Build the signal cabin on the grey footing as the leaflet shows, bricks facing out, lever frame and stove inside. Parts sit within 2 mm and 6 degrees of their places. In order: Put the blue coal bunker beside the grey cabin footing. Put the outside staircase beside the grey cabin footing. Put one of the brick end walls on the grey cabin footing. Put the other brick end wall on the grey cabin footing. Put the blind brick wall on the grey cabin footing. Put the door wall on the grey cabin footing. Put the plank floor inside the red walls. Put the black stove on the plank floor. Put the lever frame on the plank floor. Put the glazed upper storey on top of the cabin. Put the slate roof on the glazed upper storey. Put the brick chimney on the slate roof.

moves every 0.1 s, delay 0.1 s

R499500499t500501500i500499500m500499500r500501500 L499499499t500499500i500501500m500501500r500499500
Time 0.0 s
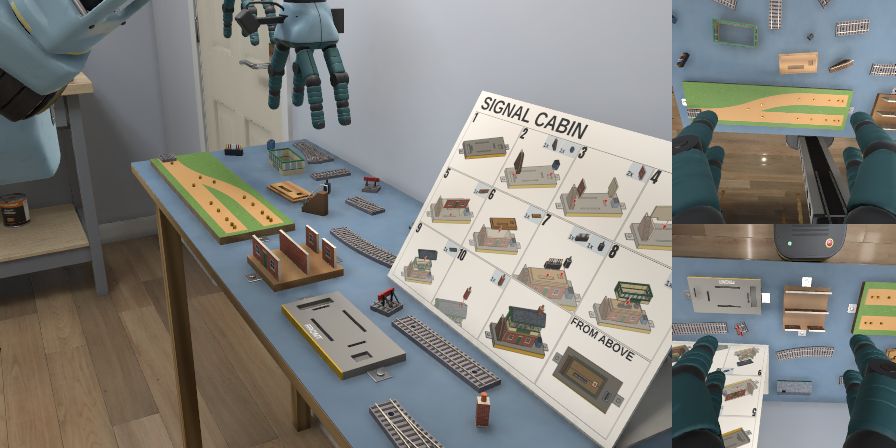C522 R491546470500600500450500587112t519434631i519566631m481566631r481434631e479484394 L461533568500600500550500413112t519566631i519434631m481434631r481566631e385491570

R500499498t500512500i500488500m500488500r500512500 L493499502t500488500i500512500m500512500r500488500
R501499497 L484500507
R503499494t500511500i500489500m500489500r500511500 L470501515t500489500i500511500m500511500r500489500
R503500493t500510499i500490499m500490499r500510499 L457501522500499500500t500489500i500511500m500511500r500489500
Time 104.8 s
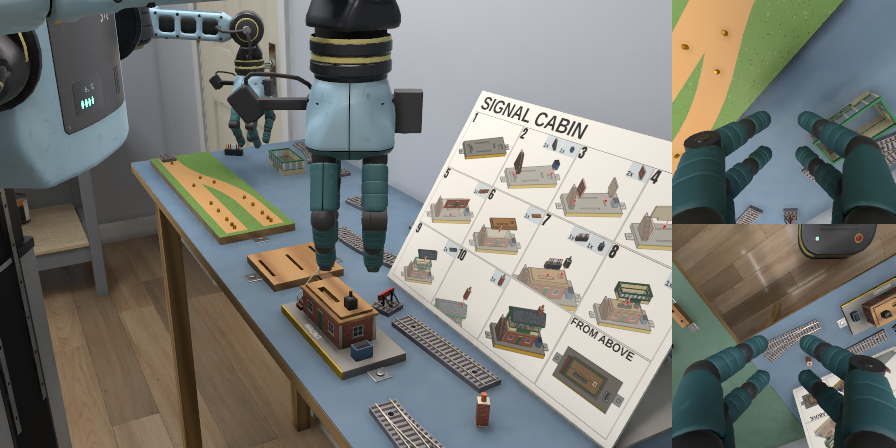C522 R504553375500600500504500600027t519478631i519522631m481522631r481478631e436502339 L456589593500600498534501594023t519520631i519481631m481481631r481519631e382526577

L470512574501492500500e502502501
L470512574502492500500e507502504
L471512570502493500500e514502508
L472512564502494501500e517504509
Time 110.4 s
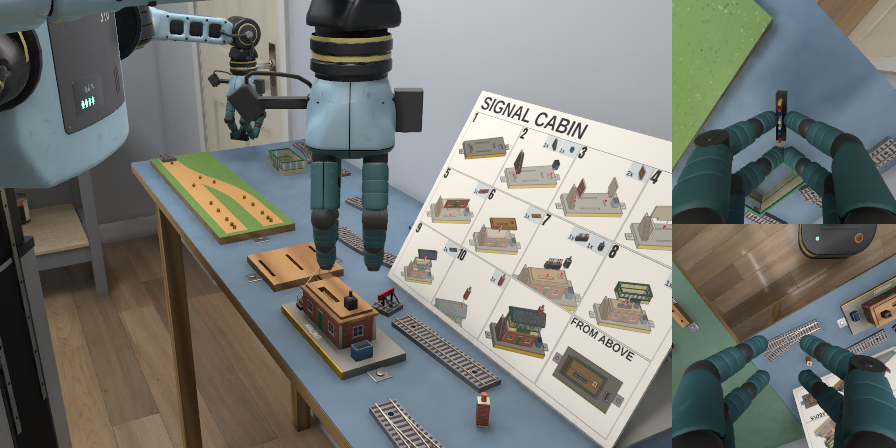C522 R504553375500600500504500600027t519478631i519522631m481522631r481478631e436502339 L450593623499600501545499589004t519507631i519487631m481494630r481506630e388527580

L526486430498539500500e497496499
L526488430498541501500e506498503
L526489430498542501500e512497506
L526490430498544501500e517499508
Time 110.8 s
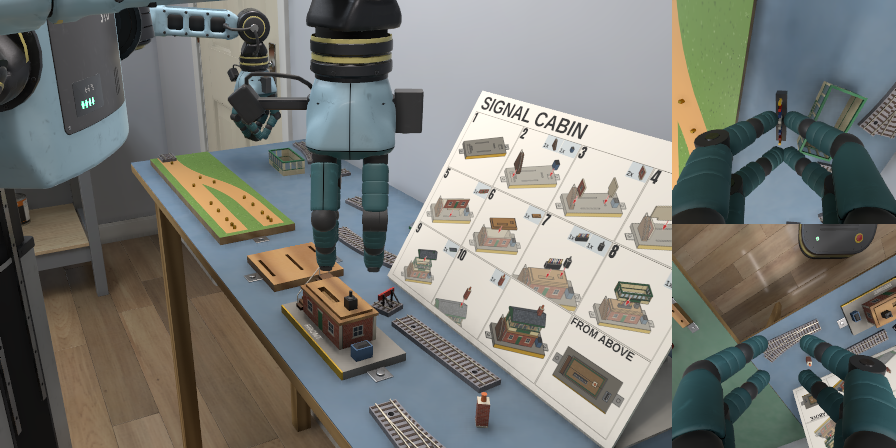C522 R504553375500600500504500600027t519478631i519522631m481522631r481478631e436502339 L459588600499600501579500562004t519507631i519487631m481494630r481506630e386526579

L525491430498545501500
L525492430499546501500
L524493430499547501500
L523495429499547501500
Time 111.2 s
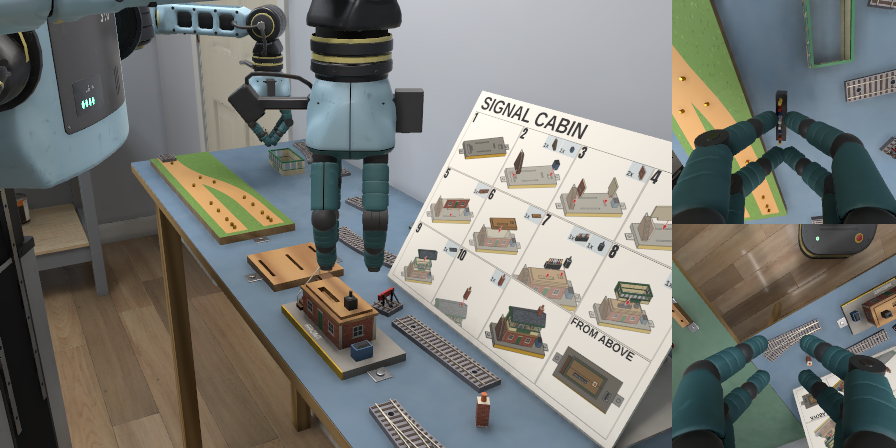C522 R504553375500600500504500600027t519478631i519522631m481522631r481478631e436502339 L468585577498600501599502515004t519507631i519487631m481494630r481506630e393525582

L522496429499548501500
L521497429499548501500
L520498429499549501500
L518500428499549501500
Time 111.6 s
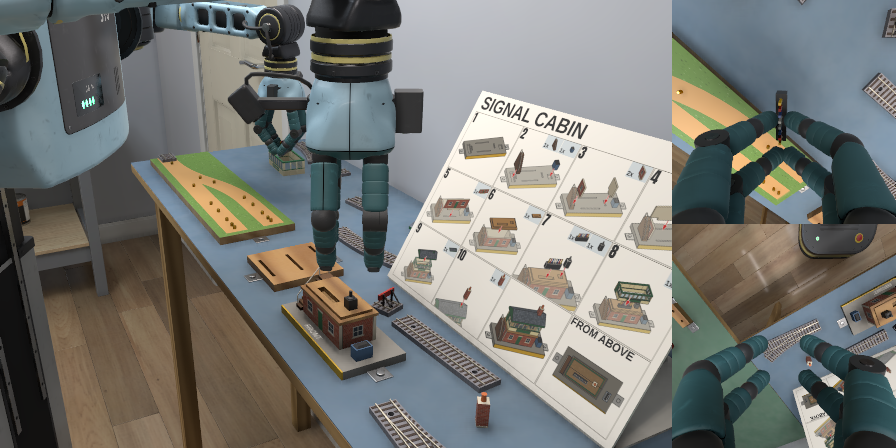C522 R504553375500600500504500600027t519478631i519522631m481522631r481478631e436502339 L476583553497600503592504461004t519507631i519487631m481494630r481506630e409522586

L517501427499549501500
L516502427499548500500e577496486
Re501498501 L515503427499548500500e577494477
L513504427499548500500e576493469
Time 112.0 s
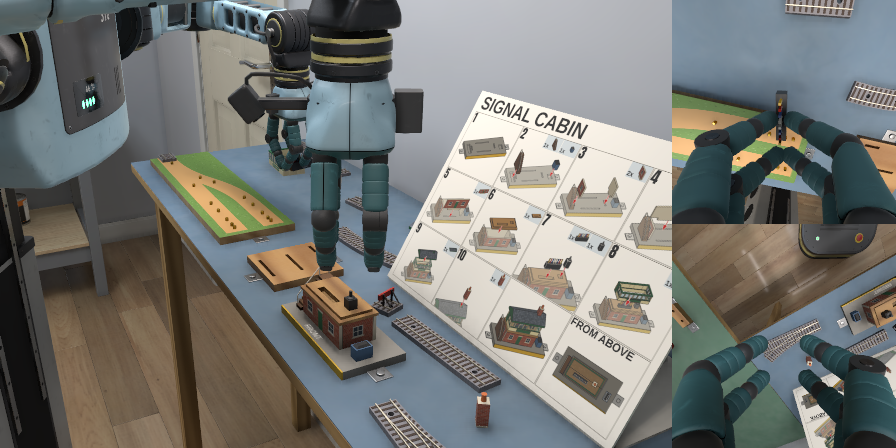C522 R504553375500600500504500600027t519478631i519522631m481522631r481478631e436502339 L482583530498600505557505418004t519507631i519487631m481494630r481506630e433521585

L513504427500547500500
L512505427500546500500
L512505426499545500500
L511505426499544500500
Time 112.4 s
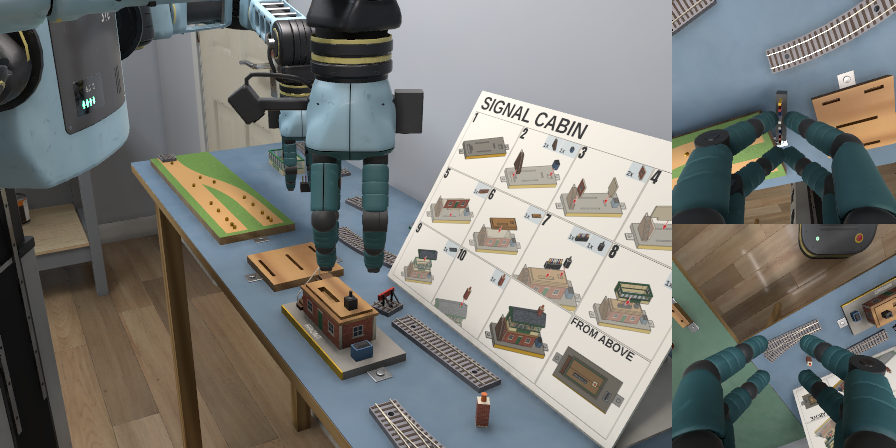C522 R504553375500600500504500600027t519478631i519522631m481522631r481478631e436502339 L487585506500600506507506400004t519507631i519487631m481494630r481506630e459520572

L511505425499543500500e550500438
L510505425499542500500e543501435
L510504425499540499500e536502431
L510503425499539499500e528502431
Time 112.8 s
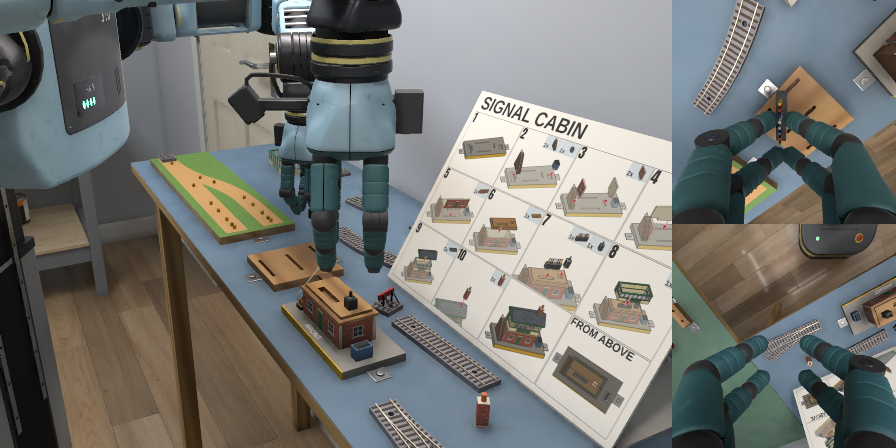C522 R504553374500600500504500600027t519478631i519522631m481522631r481478631e436502339 L491587481502600506458506410004t519507631i519487631m481494630r481506630e477520552

L509501426499536499500
L508500429499532499500
L506498438499527499500
L503498448498521499500
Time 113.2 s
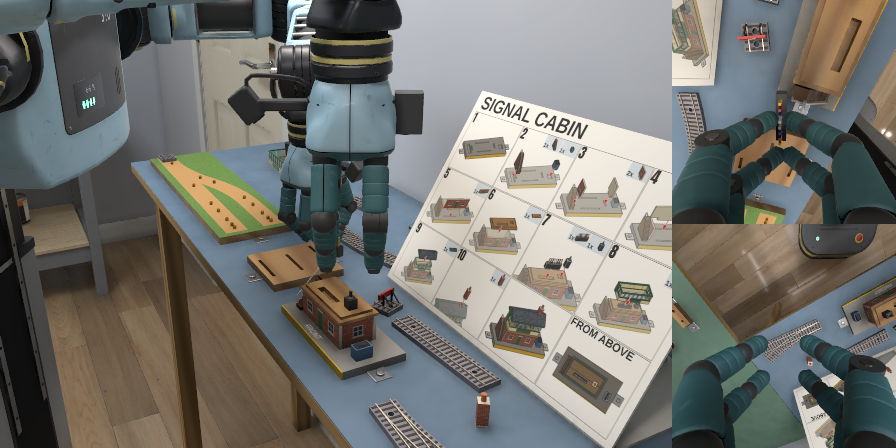C522 R504553374500600500504500600027t519478631i519522631m481522631r481478631e436502339 L495588456504600505424507435004t519507631i519487631m481494630r481506630e485520529

L501503462498515499500
L499509473498510499500
L499513485499506499500
L499514493
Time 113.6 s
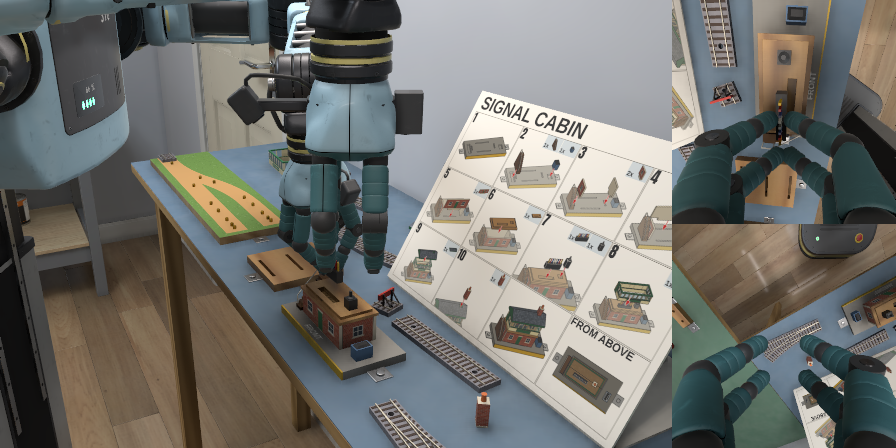C522 R504553374500600500504500600027t519478631i519522631m481522631r481478631e436502339 L496588441505600503413506452004t519507631i519487631m481494630r481506630e486522515

L499510499
hold
hold
hold
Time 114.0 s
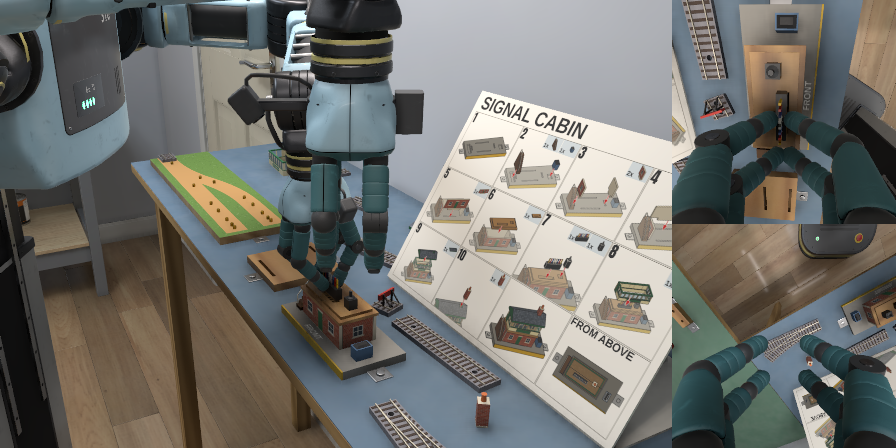C522 R504553374500600500504500600027t519478631i519522631m481522631r481478631e436502339 L496592439506600503412507454004t519507631i519487631m481494630r481506630e485524513

hold
hold
hold
L500500502
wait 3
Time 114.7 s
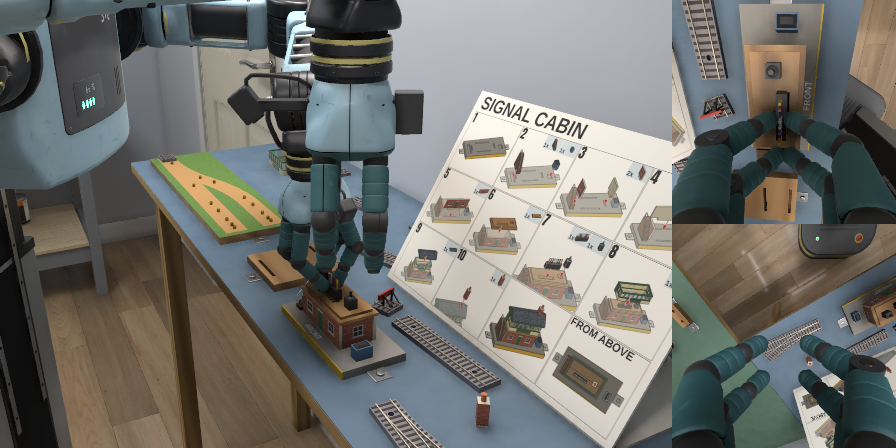C522 R504553374500600500504500600027t519478631i519522631m481522631r481478631e436502339 L496592439506600503412507454004t519507631i519487631m481494630r481506630e486524513

hold
L497498502
L496498502500500501500
hold
L498501501
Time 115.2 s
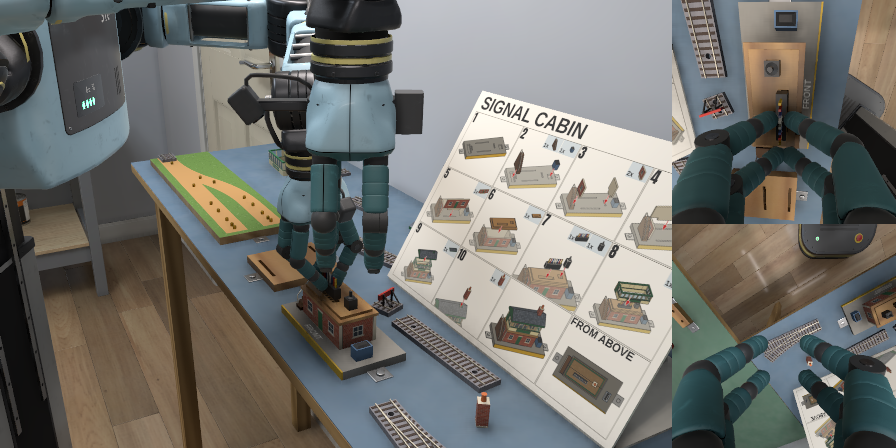C522 R504553374500600500504500600027t519478631i519522631m481522631r481478631e436502339 L495592440506600503412506454004t519507631i519487631m481494630r481506630e486524513

hold
L499502501
L499502502
L499503502
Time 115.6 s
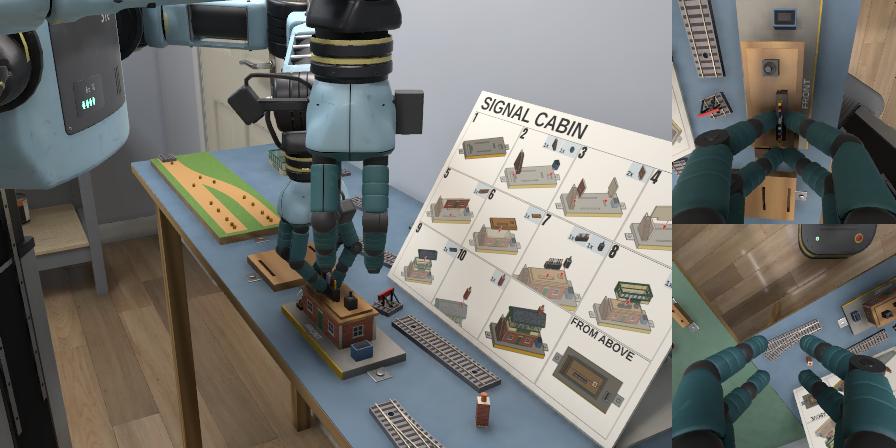C522 R504553374500600500504500600027t519478631i519522631m481522631r481478631e436502339 L495593440505600503412506454004t519507631i519487631m481494630r481506630e485524513

hold
hold
hold
hold
Lt500497499i500506498m500504499r500496499
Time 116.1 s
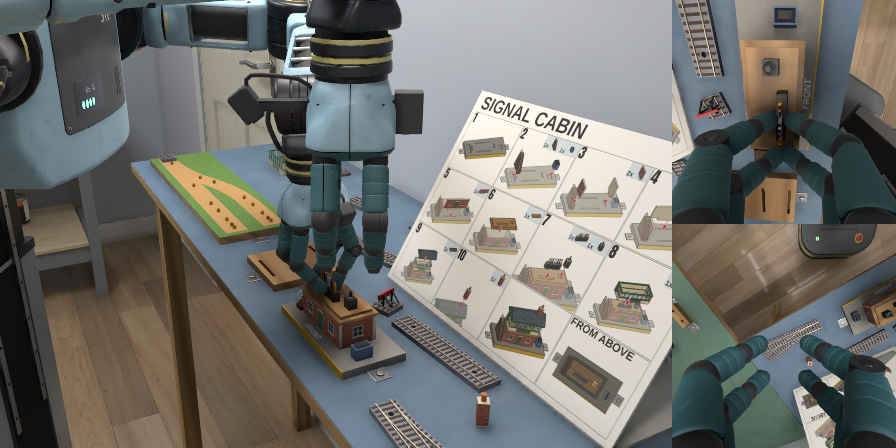C522 R504553374500600500504500600027t519478631i519522631m481522631r481478631e436502339 L495594440505600503412506454004t519507631i519487631m481494630r481506630e485524513

Lt501500500i500501500m500499500r500499500
Lt500502500i500498500m500498500r500502500
Lt500504500i500496500m500496500r500504500
Lt500509499i500492499m500492500r500509500
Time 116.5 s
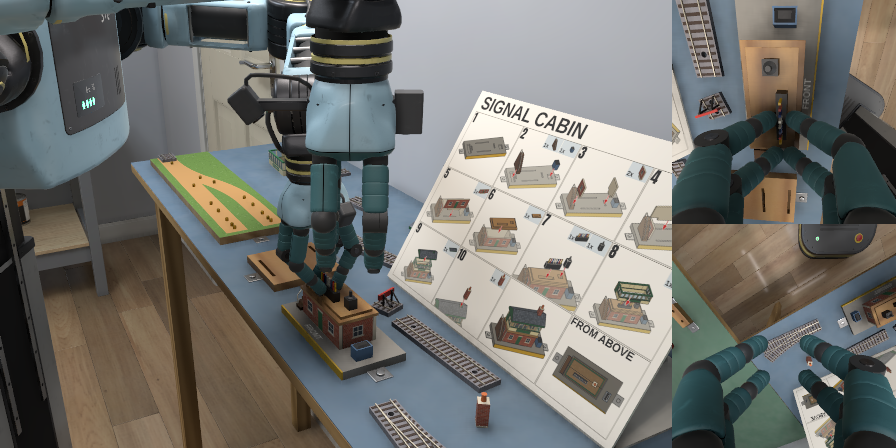C522 R504553374500600500504500600027t519478631i519522631m481522631r481478631e436502339 L495594440505600503412506454008t519509631i519486632m481492630r481507630e485524513

Lt500509500r500509501
Lt500506500i500498500m500493501
Lt500502500i500502500r500504500
hold
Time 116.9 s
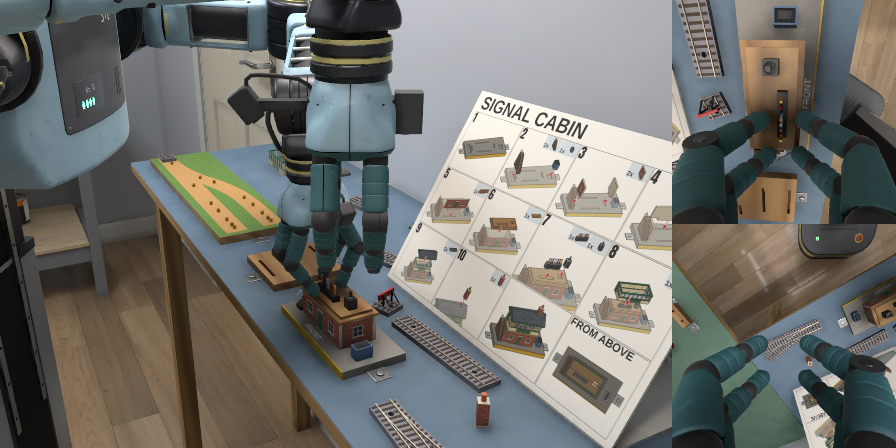C522 R504553374500600500504500600027t519478631i519522631m481522631r481478631e436502339 L495594440505600503412506454022t519518631i519480631m481485631r481515631e485524513

Lr500502500
Lm500499500
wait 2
L498491501t500512500i500488500m500487500r500512500
L498481504500499500500t500523500i500477500m500477500r500523500
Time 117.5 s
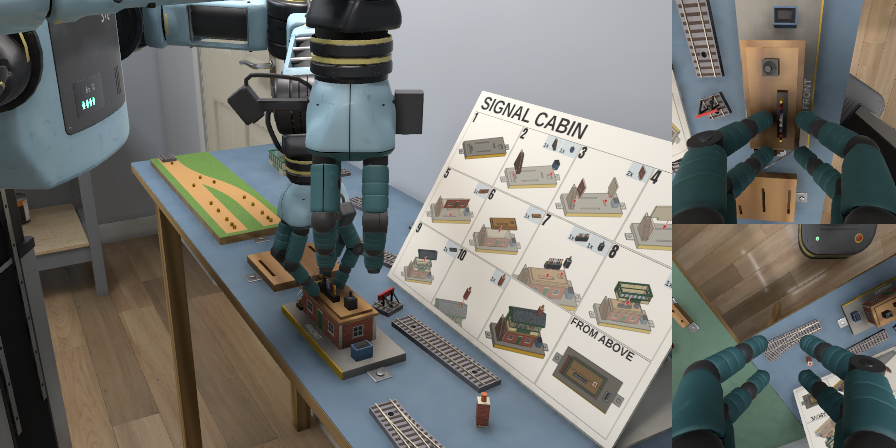C522 R504553374500600500504500600027t519478631i519522631m481522631r481478631e436502339 L495594440505600503412506454020t519518631i519482631m481482631r481518631e486524513

L496473517500494500500
L494472534500487500500
L492476552500479500500
L490482566500473501500
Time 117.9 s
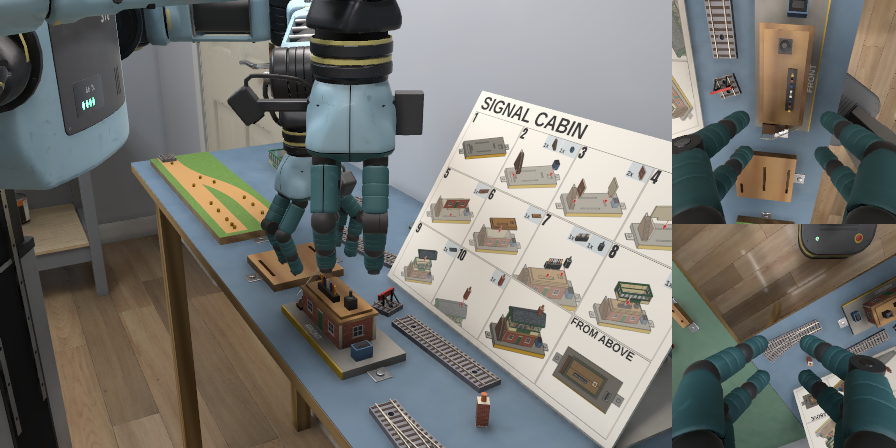C522 R504553374500600500504500600027t519478631i519522631m481522631r481478631e436502339 L494585446505600503416506446063t519540631i519461631m481461631r481539631e486521518

L489488573500469501500
L488493576500467501500
L487495576500464501500
L487496576500462501500
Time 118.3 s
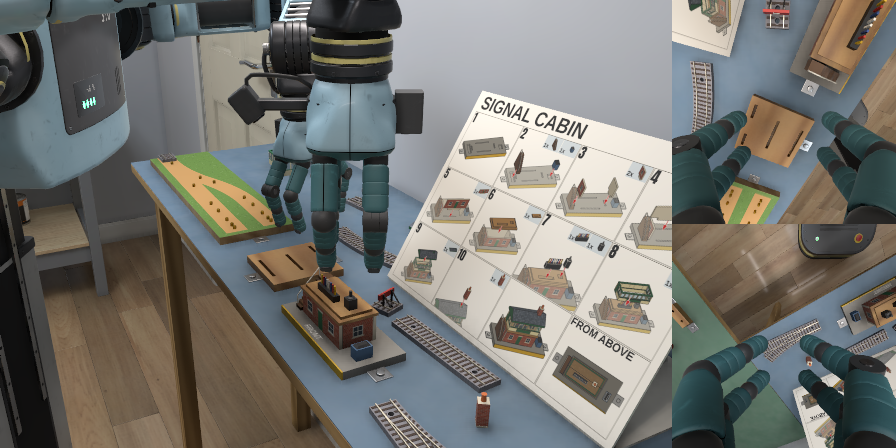C522 R504553374500600500504500600027t519478631i519522631m481522631r481478631e436502339 L491581470504600503440505421065t519541631i519460631m481460631r481540631e482518541

L487497575500461502500
L487498575501460502500e451499560
L487499575501458502500e443499558
L488499575501457501500
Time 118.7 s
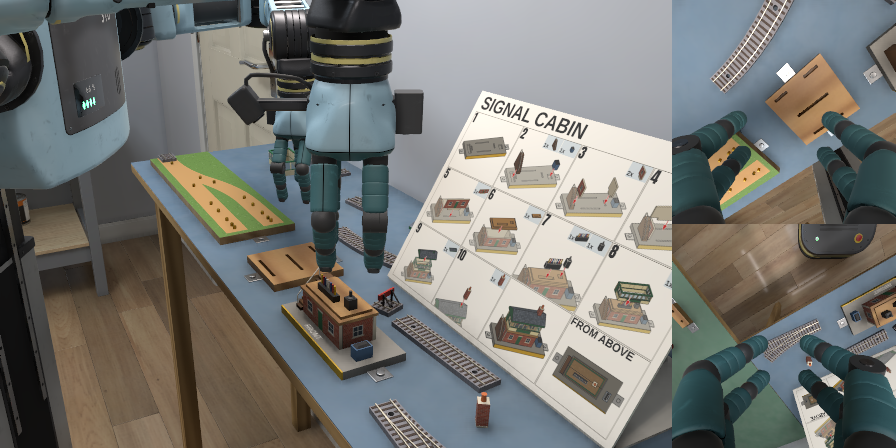C522 R504553374500600500504500600027t519478631i519522631m481522631r481478631e436502339 L487580495501600503480503402065t519541631i519460631m481460631r481540631e468518564

L488499574500456501500
L487500574500456501500
L487500574500456501500
L487501574501456500500
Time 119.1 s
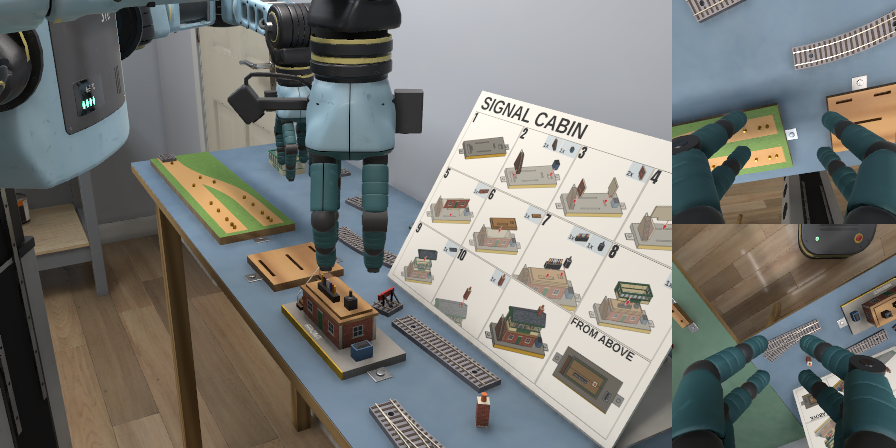C522 R504553375500600500504500600027t519478631i519522631m481522631r481478631e436502339 L484580519499600502530502405065t519541631i519460631m481460631r481540631e445519581

L487501574501456500500
L487502575501456500500
L488502575501456500500
L488503575501457500500e447506497
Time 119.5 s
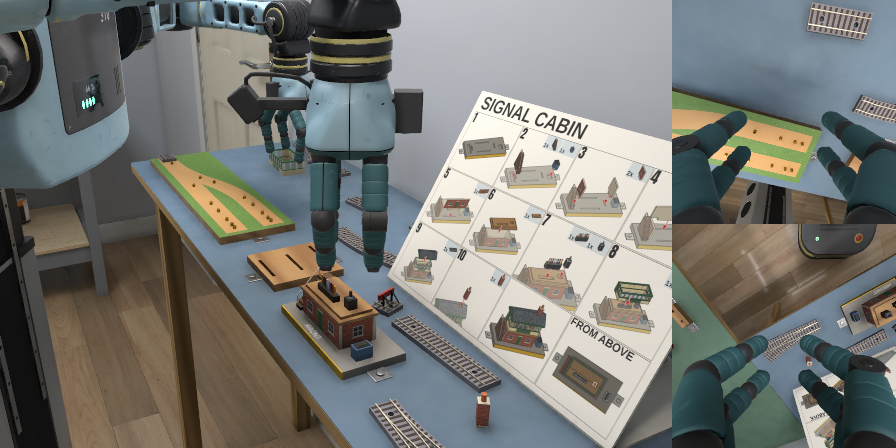C522 R504553375500600500504500600027t519478631i519522631m481522631r481478631e436502339 L480580544499600500573501431065t519541631i519460631m481460631r481540631e420522587

L487504575501458500500e457507494
L487506575501459500500e462506494
L487507575501460500500e471504494
L487509575501462500500e479502495
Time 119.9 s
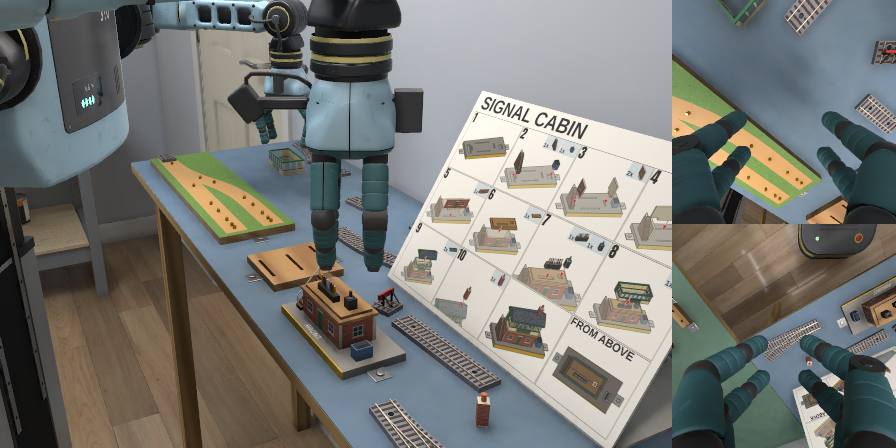C522 R504553375500600500504500600027t519478631i519522631m481522631r481478631e436501339 L477582569499600499596501473065t519541631i519460631m481460631r481540631e404524585

L487511575501464499500e487502496
L487515574501466499500e493501498
L488520569501469499500e498503499
L489524562502473500500
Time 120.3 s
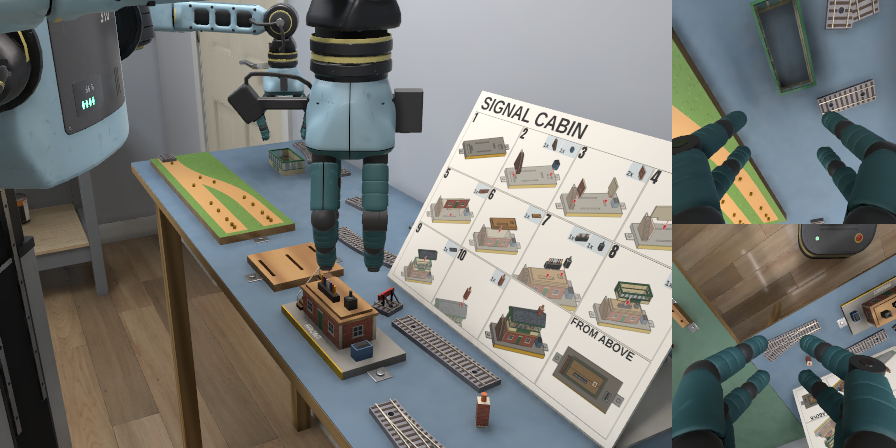C522 R504553375500600500504500600027t519478631i519522631m481522631r481478631e436502339 L473586593500600498599501514065t519541631i519460631m481460631r481540631e398525584

L491525548502479500500
L493524534502485500500
L495516519502491500500
L497508509
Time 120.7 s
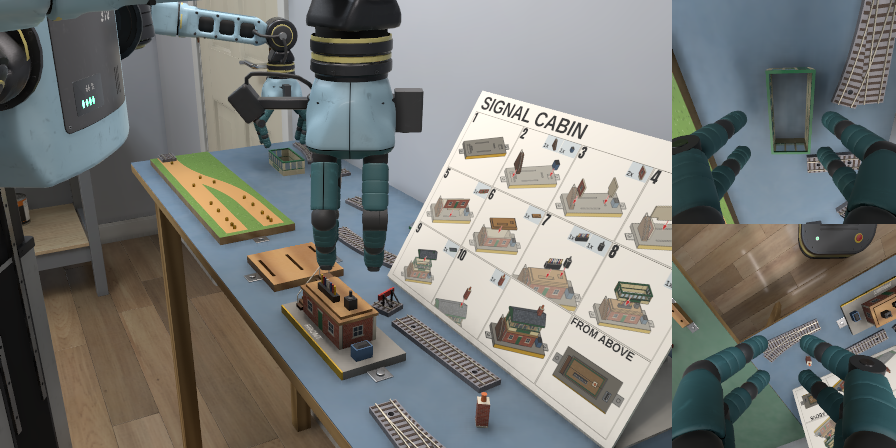C522 R504553375500600500504500600027t519478631i519522631m481522631r481478631e436502339 L471594609500600499593501537065t519541631i519460631m481460631r481540631e400525584

hold
hold
hold
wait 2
L499500499
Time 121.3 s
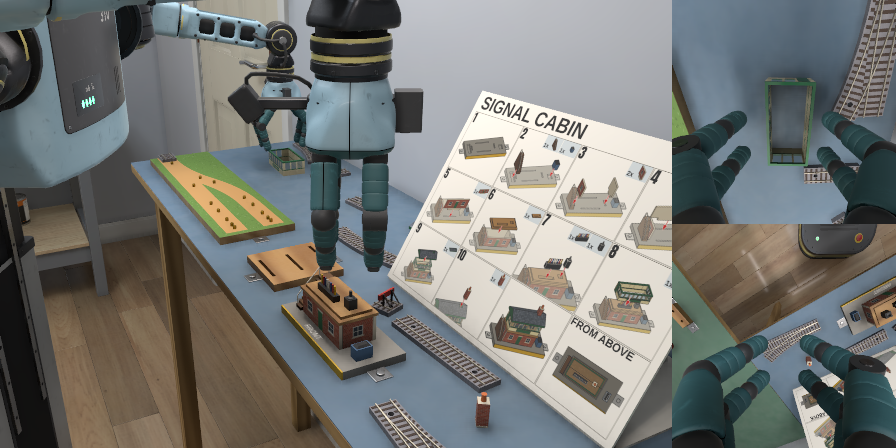C522 R504553375500600500504500600027t519478631i519522631m481522631r481478631e436502339 L471596610499600500592500539065t519541631i519460631m481460631r481540631e400525585

L499500498
hold
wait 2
L502507499499500499500
L505515498499501499500
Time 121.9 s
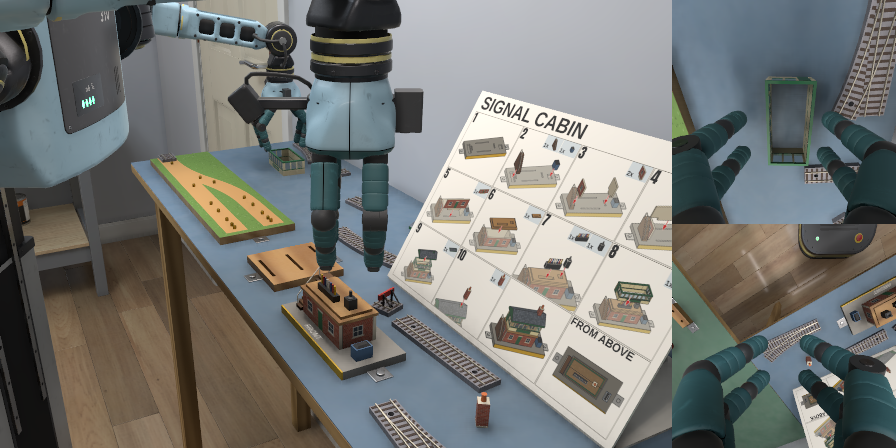C522 R504553375500600500504500600027t519478631i519522631m481522631r481478631e436502339 L471596610499600500592500539065t519541631i519460631m481460631r481540631e400525585

L505521498
L503522499
L500515500
hold
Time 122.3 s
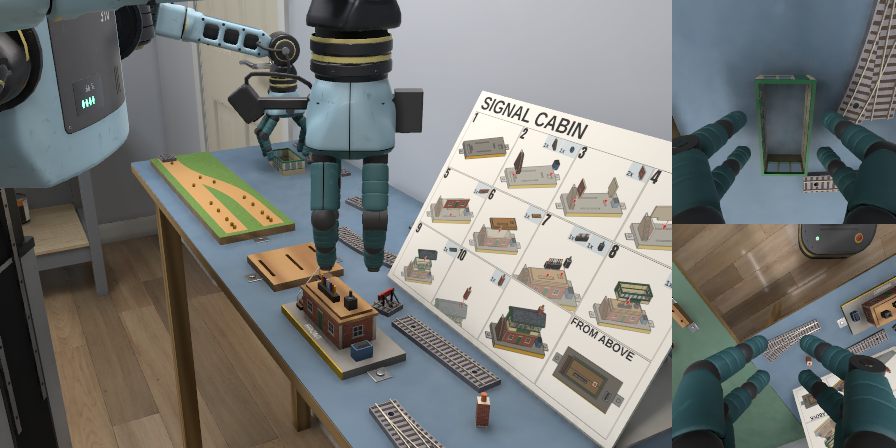C522 R504553375500600500504500600027t519478631i519522631m481522631r481478631e436502339 L472602610500600499592500538065t519541631i519460631m481460631r481540631e403525585

L499502499
hold
hold
hold
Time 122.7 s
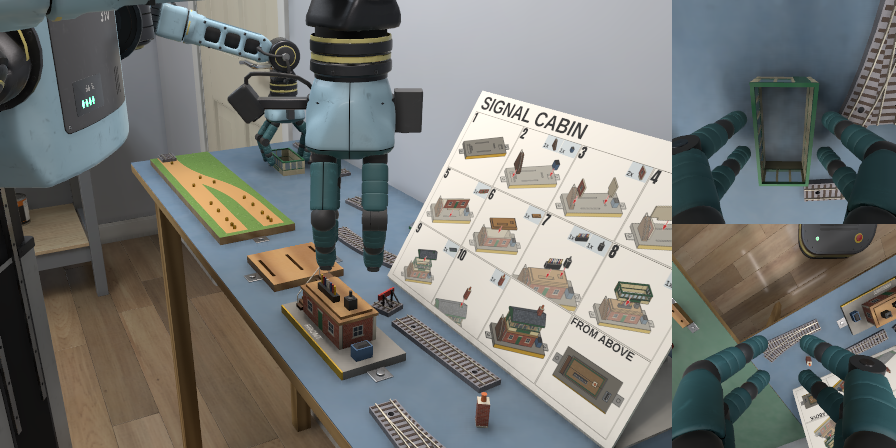C522 R504553375500600500504500600027t519478631i519522631m481522631r481478631e436502339 L472604610500600499593500538065t519541631i519460631m481460631r481540631e404525585

Lt500495500i500505500m500505500r500495500
hold
Lt500495500i500505500m500505500r500495500
Lt500495500i500505500m500505500r500495500
Lt500495500i500505500m500505500r500495500
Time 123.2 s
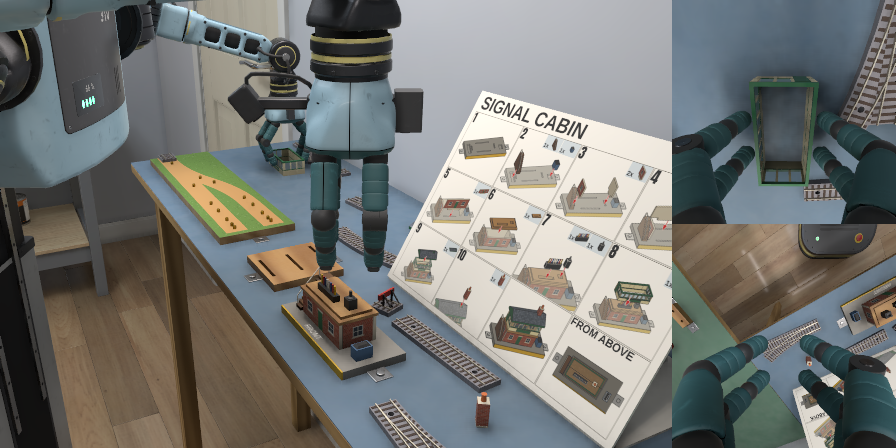C522 R504553375500600500504500600027t519478631i519522631m481522631r481478631e436502339 L472604610500600499593500538056t519536631i519464631m481464631r481536631e404525585

Lt500495500i500505500m500505500r500495500
Lt500495500i500505500m500505500r500495500
Lt499500500i500501500m500501500r500495500
Lt500498500i500504500m500504500
Lt500494499i500510498m500510498r500491498
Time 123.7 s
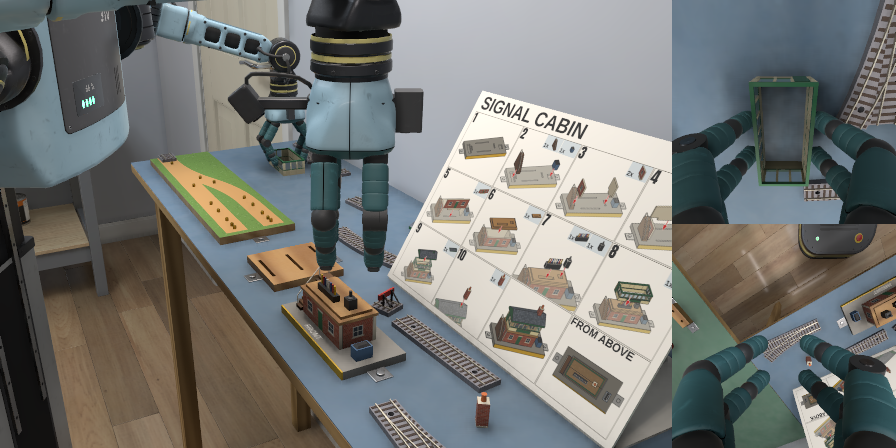C522 R504553375500600500504500600027t519478631i519522631m481522631r481478631e436502339 L472604610500600499593500538048t519531631i519468631m481468631r481531631e404525585

Lt500491498i500515497m500515497r500487497
Lt500491498
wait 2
L499490499
L499479496
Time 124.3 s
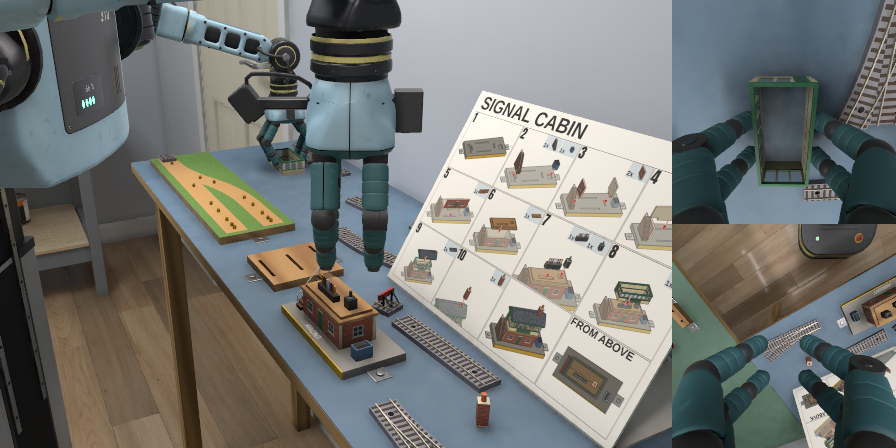C522 R504553375500600500504500600027t519478631i519522631m481522631r481478631e436502339 L472604610500600499593500538045t519530631i519469631m481469631r481530631e404525585

L501465488e488502497
L503456477e488502497
L506453461500499500500e488502497
L508456447e493501498
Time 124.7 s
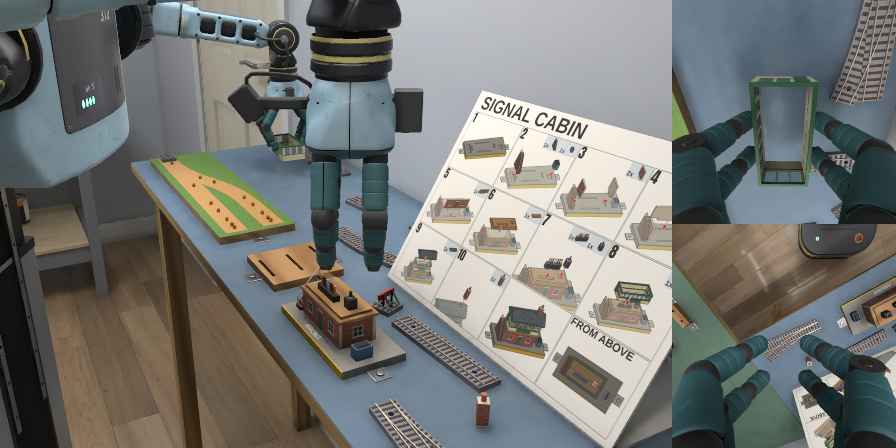C522 R504553375500600500504500600027t519478631i519522631m481522631r481478631e436502339 L473593605501600500592500538045t519530631i519469631m481469631r481530631e401525585

L510463435
L511470429500499501500
L512478425
L512483423e520498506
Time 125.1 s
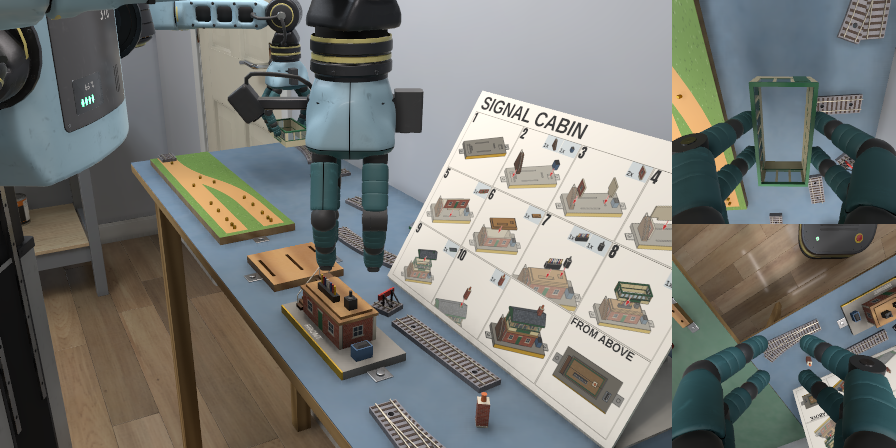C522 R504553375500600500504500600027t519478631i519522631m481522631r481478631e436501339 L477581584501600501592499539045t519530631i519469631m481469631r481530631e399525584

L511487422499499500500e530498505
L511490421e537497506
L511492421499499500500
L512494421
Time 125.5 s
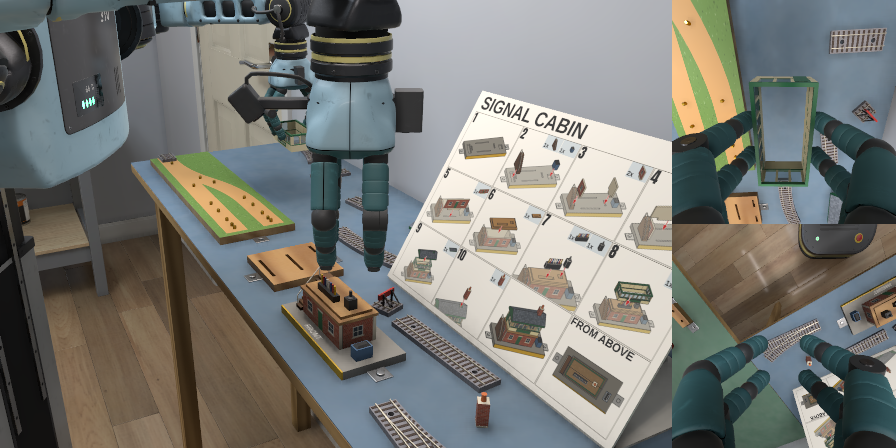C522 R504553375500600500504500600027t519478631i519522631m481522631r481478631e436502339 L481576558501600501592499540045t519530631i519469631m481469631r481530631e408524586

L512494421499499500500
L512495421
L511497421499499500500e573488484
L511498420e576488478
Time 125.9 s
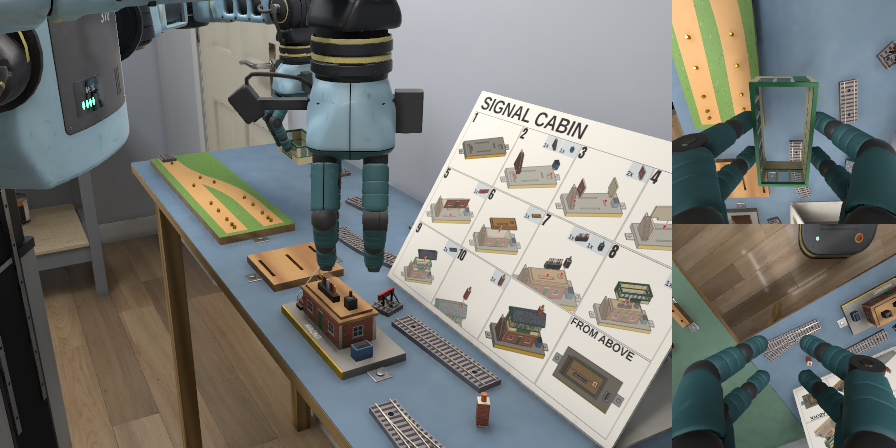C522 R504553375500600500504500600027t519478631i519522631m481522631r481478631e436502339 L485574532501600502591499541045t519530631i519469631m481469631r481530631e427521586

L511499421499498500500e576486469
L512499421
L512500421
L512501420498499500500
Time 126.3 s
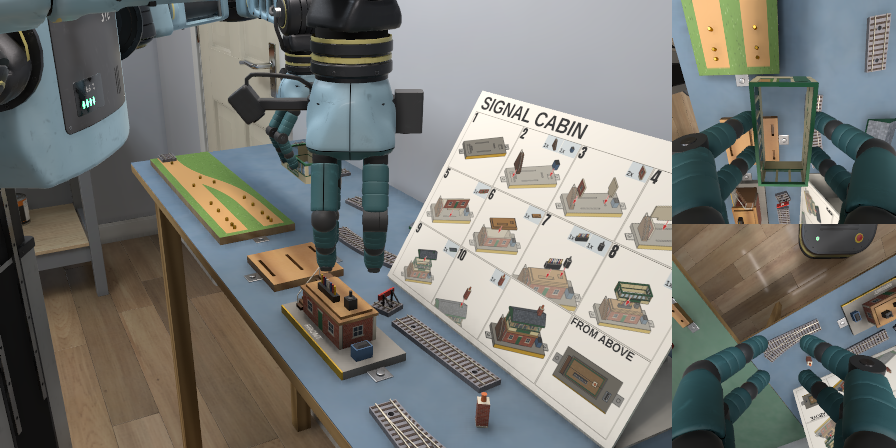C522 R504553375500600500504500600027t519478631i519522631m481522631r481478631e436502339 L489574506500600502590499543045t519530631i519469631m481469631r481530631e453517576

L511502420
L511502421e550496435
L511503421499499499500
L511504421
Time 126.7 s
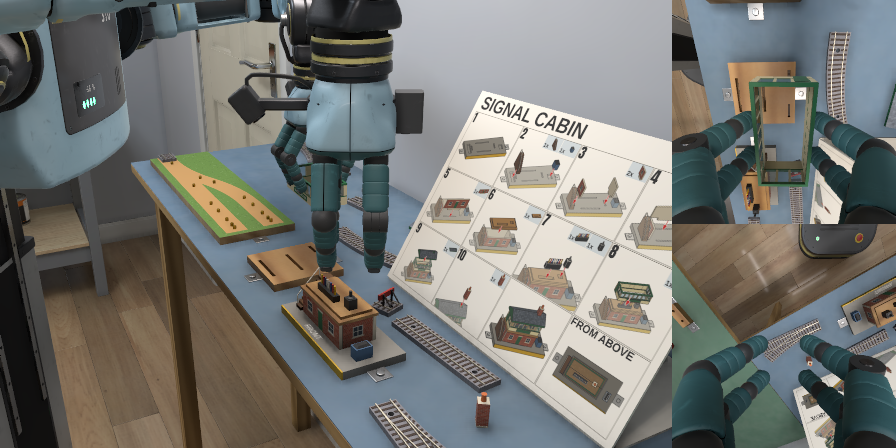C522 R504553374500600500504500600027t519478631i519522631m481522631r481478631e436502339 L494575480499600501590500544045t519530631i519469631m481469631r481530631e474515556

L511506421499499499500
L511508422
L510511427
L509513434498499499500
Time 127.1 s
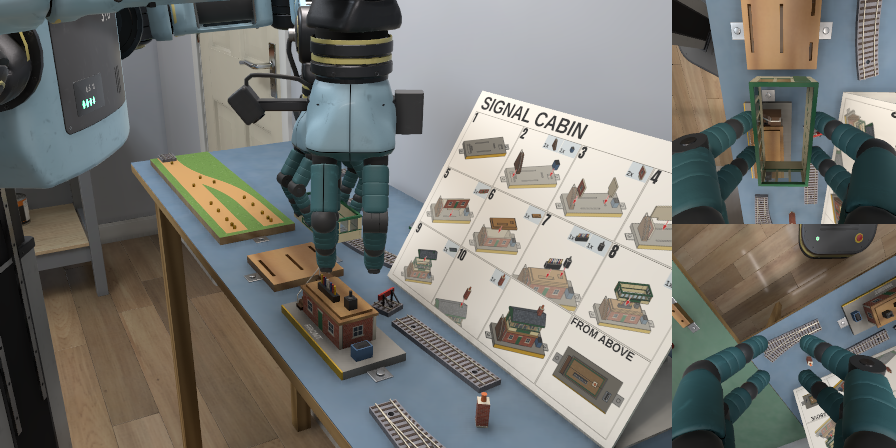C522 R504553374500600500504500600027t519478631i519522631m481522631r481478631e436502339 L498577454499600502590500544045t519530631i519469631m481469631r481530631e484515531

L507514447
L505514460
L503510477
L501506489
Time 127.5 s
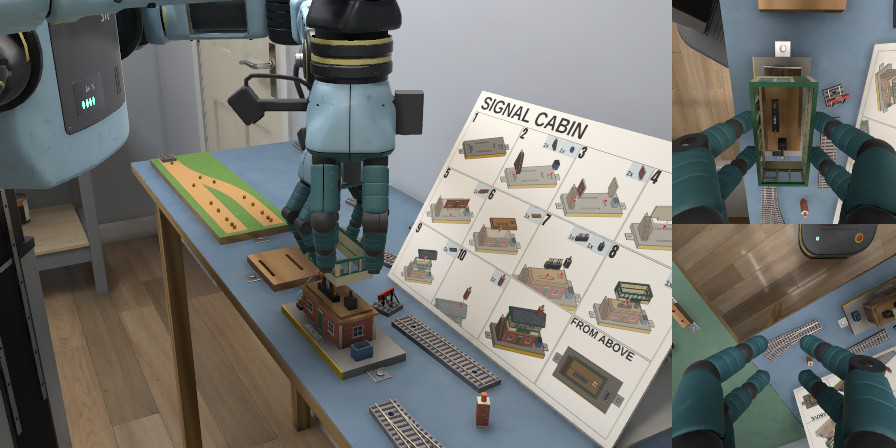C522 R504553374500600500504500600027t519478631i519522631m481522631r481478631e436502339 L500582436499600501589500545045t519530631i519469631m481469631r481530631e485519512

hold
hold
hold
hold
hold
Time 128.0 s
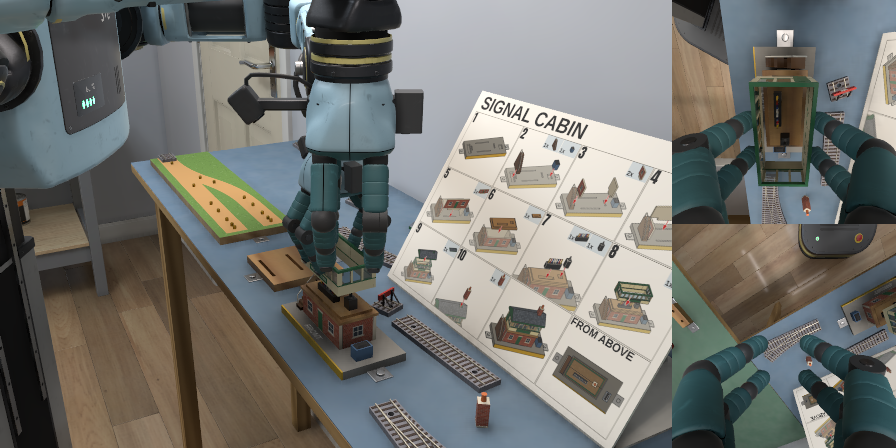C522 R504553374500600500504500600027t519478631i519522631m481522631r481478631e436502339 L501583434500600501589500545045t519530631i519469631m481469631r481530631e485520509

hold
L499499503
hold
hold
hold
